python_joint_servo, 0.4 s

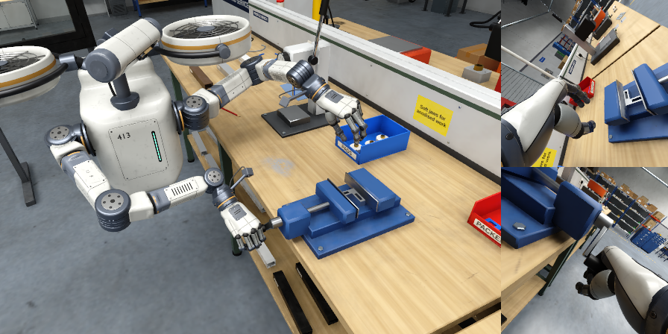R joints 72 -15 -98 86 -162 83 -80, 414 228 863, 27 19 -94, 94 17 30, 0, tips 15 34 125, 20 33 79, 5 34 78, -10 36 102, -21 39 95. L joints 71 119 -55 111 77 -50 17, 358 537 1091, 27 32 -91, -90 -25 -35, 35, tips 15 -22 125, 24 -72 125, 7 -72 125, -10 -40 66, -22 -39 60. Torso joints 521. Camera 1019 -1 1605, -76 28 -59, 38 92 -6
right.servo_j([1.261, -0.254, -1.714, 1.499, -2.833, 1.441, -1.397])
right.gripper.move(0.000)
right.move_thumb(0.015, 0.034, 0.125)
right.move_index(0.020, 0.033, 0.079)
right.move_middle(0.005, 0.034, 0.078)
right.move_ring(-0.010, 0.036, 0.102)
right.move_little(-0.021, 0.039, 0.095)
left.servo_j([1.239, 2.068, -0.960, 1.936, 1.343, -0.879, 0.302])
left.gripper.move(0.035)
left.move_thumb(0.015, -0.022, 0.125)
left.move_index(0.024, -0.072, 0.125)
left.move_middle(0.007, -0.072, 0.125)
left.move_ring(-0.010, -0.040, 0.066)
left.move_little(-0.022, -0.039, 0.060)
torso.move(0.521)

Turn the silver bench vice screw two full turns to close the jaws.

right.servo_j([1.311, -0.265, -1.671, 1.602, -2.792, 1.549, -1.396])
right.move_thumb(0.015, 0.037, 0.124)
right.move_index(0.018, 0.028, 0.073)
right.move_middle(0.005, 0.033, 0.078)
right.move_ring(-0.010, 0.035, 0.102)
right.move_little(-0.019, 0.039, 0.094)
left.servo_j([1.244, 2.079, -0.961, 1.945, 1.346, -0.877, 0.302])
